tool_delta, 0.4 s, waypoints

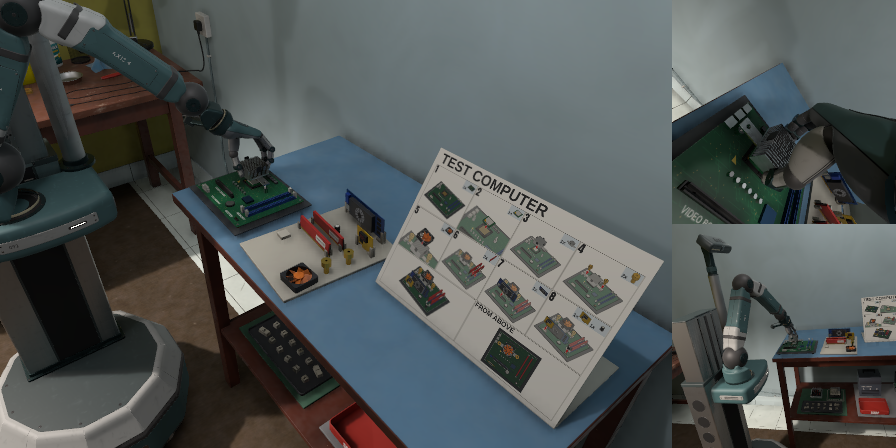R -209 669 1155, 18 97 -18, 79 -3 61, 53, tips 14 11 124, 20 78 125, 4 79 125. Base. Camera 735, 0 59 81, 100 0 0

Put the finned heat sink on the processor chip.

R502500505500500500485t501526496i500481496m500490498 B500500500
